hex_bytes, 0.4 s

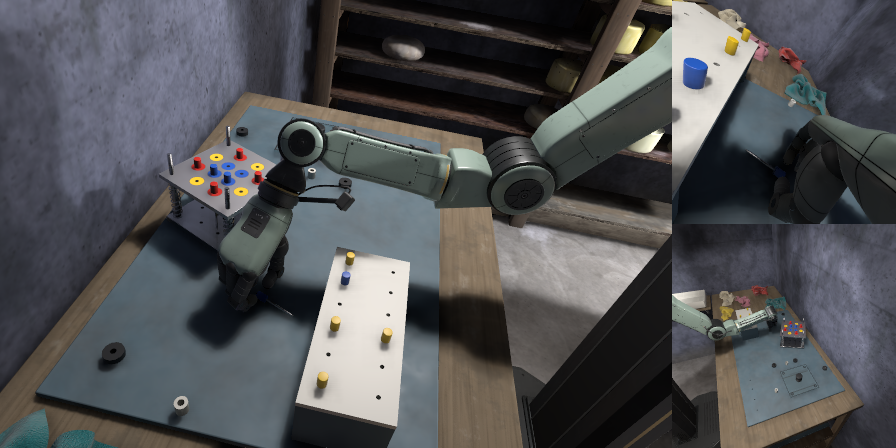R -59 593 483, 1 100 0, -54 0 -84, 11, tips 22 34 128, 24 77 131, 8 53 90, -14 49 80. Base. Camera 1493, 8 66 75, 99 -12 0

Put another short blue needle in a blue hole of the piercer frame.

7FF7FE86B800800800E6A800800800800800800800800800800800800800800800
